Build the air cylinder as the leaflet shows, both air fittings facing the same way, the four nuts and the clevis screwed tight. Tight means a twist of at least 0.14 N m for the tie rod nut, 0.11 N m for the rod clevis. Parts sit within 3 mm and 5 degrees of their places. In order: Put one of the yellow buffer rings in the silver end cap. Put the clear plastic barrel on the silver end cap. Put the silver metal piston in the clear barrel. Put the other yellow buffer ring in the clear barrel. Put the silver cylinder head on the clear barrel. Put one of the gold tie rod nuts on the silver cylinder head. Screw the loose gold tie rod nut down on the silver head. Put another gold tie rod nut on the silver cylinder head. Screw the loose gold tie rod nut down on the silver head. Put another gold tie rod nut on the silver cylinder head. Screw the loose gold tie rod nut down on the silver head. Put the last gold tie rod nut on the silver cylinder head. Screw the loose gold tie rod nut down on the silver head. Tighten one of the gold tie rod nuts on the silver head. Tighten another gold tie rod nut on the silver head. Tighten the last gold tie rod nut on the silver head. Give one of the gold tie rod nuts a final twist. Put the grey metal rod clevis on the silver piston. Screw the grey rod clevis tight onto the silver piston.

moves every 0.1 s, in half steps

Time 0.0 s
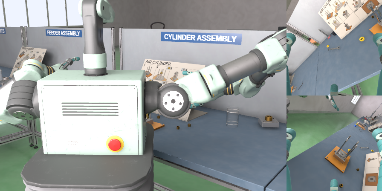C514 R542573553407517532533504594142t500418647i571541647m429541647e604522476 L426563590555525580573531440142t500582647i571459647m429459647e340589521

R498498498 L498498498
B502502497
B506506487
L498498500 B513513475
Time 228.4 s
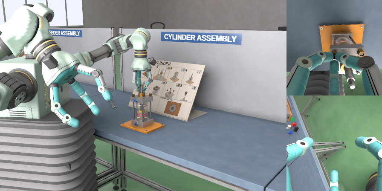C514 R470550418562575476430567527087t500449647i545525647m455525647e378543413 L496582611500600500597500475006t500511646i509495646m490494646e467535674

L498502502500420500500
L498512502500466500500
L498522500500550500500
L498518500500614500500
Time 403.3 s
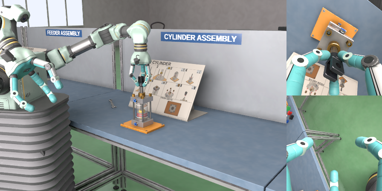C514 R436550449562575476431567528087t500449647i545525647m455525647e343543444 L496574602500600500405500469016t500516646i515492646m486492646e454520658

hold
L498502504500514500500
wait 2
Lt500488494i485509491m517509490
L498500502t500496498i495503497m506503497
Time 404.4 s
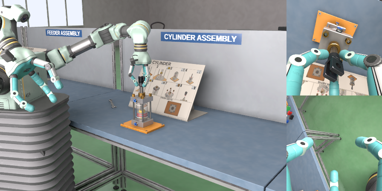C514 R436550449562575476431567528087t500449647i545525647m455525647e343543444 L496574602500600500401500487025t500521646i518490646m483490647e454519658

L498494504500410500500t500510500i508495500m491495500
L498494502500378500500
L498494502500366500500
L498494502500364500500
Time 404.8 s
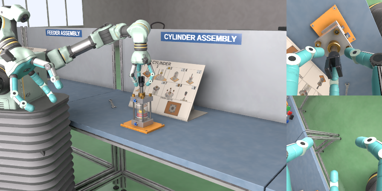C514 R436550449562575476431567527087t500449647i545525647m455525647e343543444 L496573602500600500434500425043t500530646i525485646m475485647e454520658

L498492502500364500500
L498490504500364500500
L498490502500366498500
L498490502500364500500
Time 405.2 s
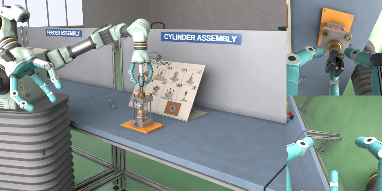C514 R436550449562575476431567528087t500449647i545525647m455525647e343543444 L497572602500600500512500401043t500530646i526485646m474485647e454521658

L498490502500364500500
L498488502498364500500
L498488504500366500500
L498488504500366500500e506514496
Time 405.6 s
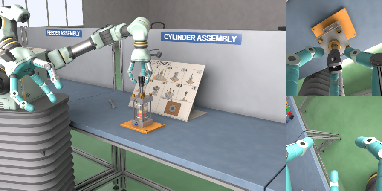C514 R436550449562575476431567528087t500449647i545525647m455525647e343543444 L497570602500600500581500442043t500530646i526485646m474485647e455522658

L498490502500364500500
L498490502500364500500
L498488502500364500500
L498490502500364500500
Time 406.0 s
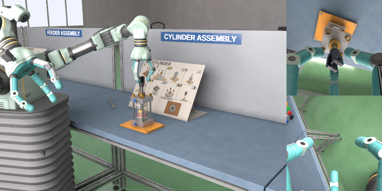C514 R436550449562575476431567528087t500449647i545525647m455525647e343543444 L497569602500600500598500521043t500530646i526485646m474485647e455524658

L498492502500364500500
L498492502500366500500
L498492502500366500500
L498494502500366500500
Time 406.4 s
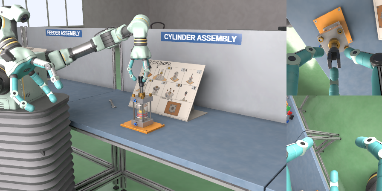C514 R436550449562575476431567528087t500449647i545525647m455525647e343543444 L497568602500600500550500587043t500530646i526485646m474485647e456525658

L498496502500372500500e510524492
L498498504500410500500
L498498504500454500500
hold
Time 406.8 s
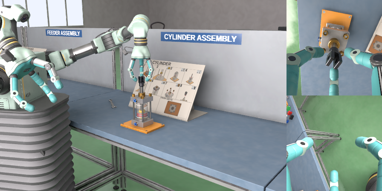C514 R436550449562575476431567527087t500449647i545525647m455525647e343543444 L497568602500600500503500600043t500530646i526485646m474485647e457528657

hold
hold
Lt500497500i497502500m504502500
Lt500489500i490506500m510506500
Lm510506500
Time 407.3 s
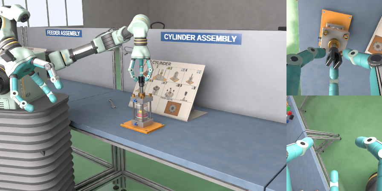C514 R436550449562575476431567528087t500449647i545525647m455525647e343543444 L497568602500600500502500600031t500523646i521488647m480488647e457528657

Lt500489500i490506500m511506500
Lt500497499i497502498m504502498
Lt500489494i485509491m517510489
Lt500479486i475515480m529518477
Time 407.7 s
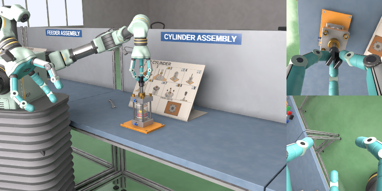C514 R436550449562575476431567528087t500449647i545525647m455525647e343543444 L497568602500600500502500600019t500518645i514492644m484490646e457528657

Lt500478486i475514481m529518477
L498496502498508500500t500479488i478512484m526519480
L500504504498544498500t500479487i480512485m519521483
L502512506500586498500t500480487i476510481m521522479
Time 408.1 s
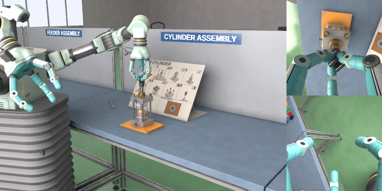C514 R435550449562575476431567528087t500449647i545525647m455525647e343543444 L496568601500600500517500599008t500513642i510497641m491491642e457529658

L502520506500616498500t500477485i473512478m525523475
L504528506500628500500t500476484i471514474m529521471
L506528504502630500500m530520472
L506528504502632500500
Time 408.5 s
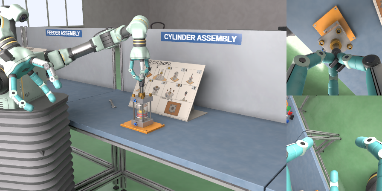C514 R435549449562574476431567527087t500449647i545525647m455525647e343543444 L496569602501600499580500560006t500513642i509497640m491493642e456526658

L506526502502632500500
L506526502502632500500
L504526500502632500500
L502526498502632500500
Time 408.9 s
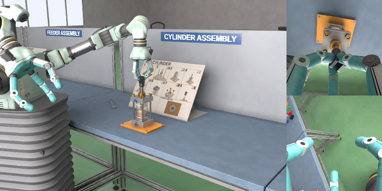C514 R436549449562574476431567527087t500449647i545525647m455525647e343543444 L496569603501600499600499494006t500513642i509497640m491493642e455523658

L502526496502632500500
L500526496502634500500
L498526496502634500500
L496526496502634502500
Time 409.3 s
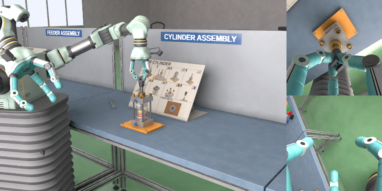C514 R436550449562575476431567527087t500449647i545525647m455525647e343543444 L497569603502600500557499418006t500512642i510498640m492492641e454520658

L496526496502632502500
L494526496502632502500
L492526496500632502500
L490526498502626504500
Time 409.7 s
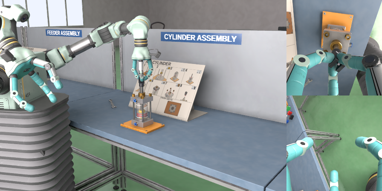C514 R436550449562575476431567528087t500449647i545525647m455525647e343543444 L498569602502600500482500402006t500512642i510497640m492492641e453518657

L490526500502590504500
hold
L490526502500516504500
hold
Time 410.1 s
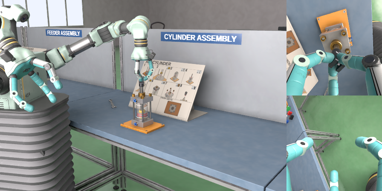C514 R436550449562575476431567528087t500449647i545525647m455525647e343543444 L498569602502600500454501411006t500512641i509497640m492492642e453517657

hold
L490526502500540504500
L488526502502574504500
L488526504502570504500
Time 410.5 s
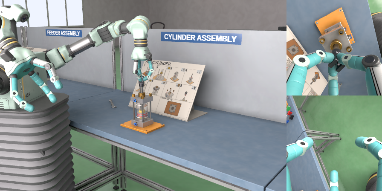C514 R436550449562575476431567528087t500449647i545525647m455525647e343543444 L498569601502600500433501425006t500511641i509497640m491492642e453517657

hold
hold
L490526506
hold
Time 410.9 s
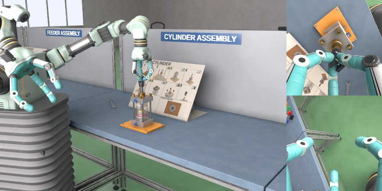C514 R436550449562575476431567528087t500449647i545525647m455525647e343543444 L498569601502600500427502432006t500511641i509497640m492492642e453517657

L490524506t500479485i472514476m528520473
L490510506t500487492i481509486m519515484
L490496506t500505501i501497500m499503499
L490494506t500519505i516488506m483493505
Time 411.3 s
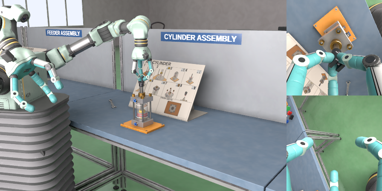C514 R436550449562575476431566528087t500449647i545525647m455525647e343543444 L498569601501600500426501432009t500514642i510497641m491491642e452516657

Lt500521505i520486506m480492505
Lt500522505i519487506m477492505
L492496504t500510502i509495502m488496502
Lt500501500i502499500m497499500
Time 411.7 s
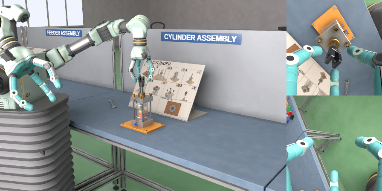C514 R435549449562574476431567527087t500449647i545525647m455525647e343543444 L496568602501600500426501432052t500535647i529483647m470483647e452516657

Lt500497500m502500500
hold
Lm502501500
hold
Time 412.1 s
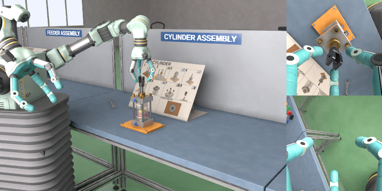C514 R436550449562575476431567528087t500449647i545525647m455525647e343543444 L497568602500600500426500433049t500532647i528484646m472484647e452516657

L498484504t500509500i507496500m493496500
L498460502t500517500i514492500m486492500
L496434510498492498500t500516500i514492500m486492500
L493412526498476494500i510494500e478464506
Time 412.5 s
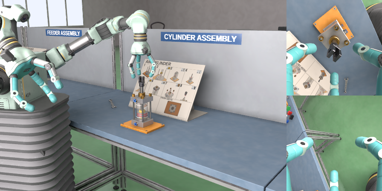C514 R436550449562575476431567528087t500449647i545525647m455525647e343543444 L496561602501600500428501431078t500548647i540477647m460477647e451513656

L487410560496452484500
L482422600493422476500
L477444630489402470500
L475462637481390468500
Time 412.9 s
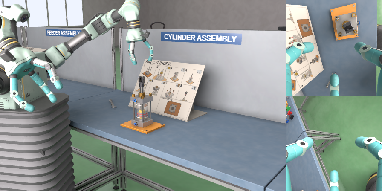C514 R436550449562575476431567527087t500449647i545525647m455525647e343543444 L494548620516599499468504405083t500550647i543475647m457476647e443508671

L475478633475388467500
L475488625469388467500
L477492622463390467500
L477496622457390469500
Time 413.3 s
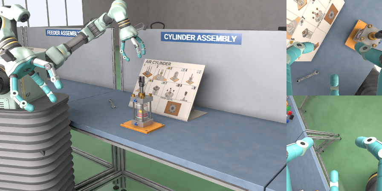C514 R436550449562575476431567528087t500449647i545525647m455525647e343543444 L491546642538593498534484408083t500550647i543475647m457476647e432514695

L477498624449394469500
L475502627445396469500
L475506635441402469500
L475510641437408471500
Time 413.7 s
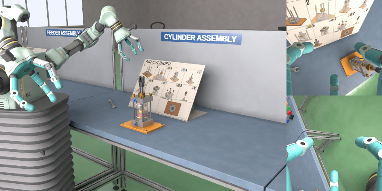C514 R436550449562575476431567527087t500449647i545525647m455525647e343543444 L488546662555584497571452448083t500550647i543475647m457476647e418528714

L477514634443422475500
L480516614456442481500
L486512578472464487500
L491506540
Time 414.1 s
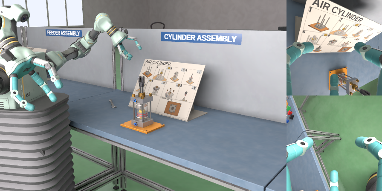C514 R436549449562575476431567527087t500449647i545525647m455525647e343543444 L484549684567574498574433497083t500550647i543475647m457476647e405544725

hold
L498498500
hold
hold
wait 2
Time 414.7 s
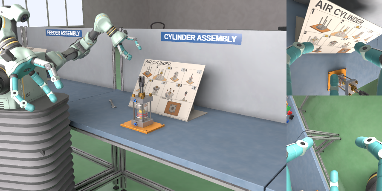C514 R436550449562575476431567527087t500449647i545525647m455525647e343543444 L484549684567574498574433498083t500550647i543475647m457476647e403545725

L498498498
hold
hold
hold
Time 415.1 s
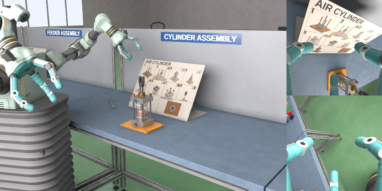C514 R436550449562575476431567527087t500449647i545525647m455525647e343543444 L484549684567574498574433498083t500550647i543475647m457476647e403545725

L496496500
hold
hold
hold
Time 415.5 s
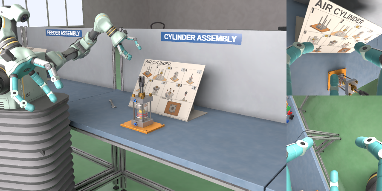C514 R436550449562575476431567527087t500449647i545525647m455525647e343543444 L484549684567574498574433497083t500550647i543475647m457476647e403545725

hold
hold
hold
hold
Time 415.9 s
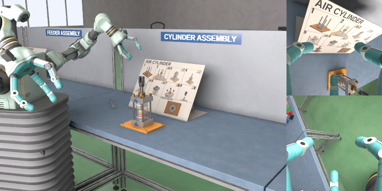C514 R436550449562575476431567527087t500449647i545525647m455525647e343543444 L484549684567574498574433497083t500550647i543475647m457476647e403545725

done
